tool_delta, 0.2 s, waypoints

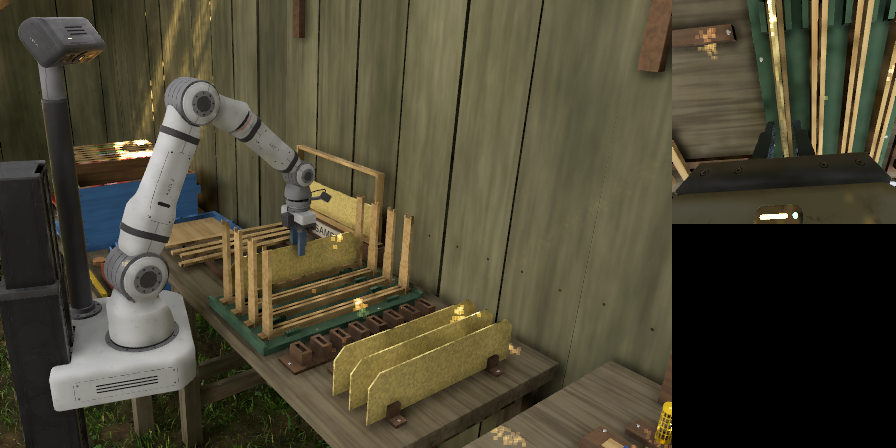R -86 625 1486, 0 100 0, 59 0 -81, 24. Base. Camera 748, 1 34 94, 100 -3 0

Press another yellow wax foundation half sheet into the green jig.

R501518456500500500500 B500500500
